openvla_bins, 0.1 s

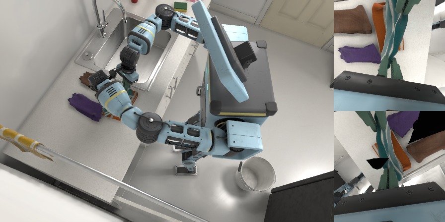R -216 -130 1258, -23 57 79, -74 -63 24, 3. L -295 -51 1221, -3 39 92, 73 64 -24, 10. Base. Camera 2173, 7 -43 -90

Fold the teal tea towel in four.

128 128 128 128 128 128 1 128 128 128 128 128 128 15 128 128 128
